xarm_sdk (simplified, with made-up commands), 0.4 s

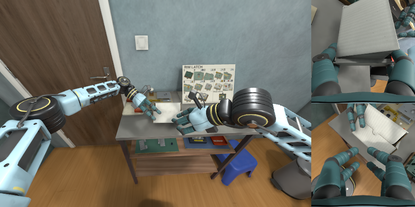R 427 -47 126, 41 57 -71, 81 -59 0, 16, tips 19 -16 131, 19 16 131, -19 16 131, -19 -16 132. L 524 60 67, -29 -80 -52, -78 -12 62, 100, tips 18 58 133, 19 -58 133, -19 -59 132, -19 60 133. Base. Camera 140 11 428, 79 10 -61, 13 -99 0
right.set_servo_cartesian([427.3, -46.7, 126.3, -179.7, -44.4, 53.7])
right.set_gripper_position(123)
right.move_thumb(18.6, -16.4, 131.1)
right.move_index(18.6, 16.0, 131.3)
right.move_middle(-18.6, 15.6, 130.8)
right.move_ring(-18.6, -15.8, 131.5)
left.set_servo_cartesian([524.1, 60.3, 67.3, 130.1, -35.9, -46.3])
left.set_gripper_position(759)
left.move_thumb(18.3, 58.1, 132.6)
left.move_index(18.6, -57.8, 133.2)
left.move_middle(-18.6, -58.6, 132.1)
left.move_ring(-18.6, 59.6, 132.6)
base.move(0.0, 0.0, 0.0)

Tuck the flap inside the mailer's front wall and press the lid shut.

right.set_servo_cartesian([427.4, -46.6, 126.2, -179.7, -44.4, 53.7])
right.move_thumb(18.7, -16.2, 131.4)
right.move_index(18.6, 15.8, 131.4)
right.move_middle(-18.6, 15.9, 130.9)
right.move_ring(-18.6, -15.7, 131.5)
left.set_servo_cartesian([513.8, 58.9, 54.5, 152.5, -44.6, -60.9])
left.set_gripper_position(648)
left.move_thumb(18.7, 51.4, 134.8)
left.move_index(18.6, -44.4, 135.7)
left.move_middle(-18.6, -42.6, 135.1)
left.move_ring(-18.6, 43.3, 136.3)
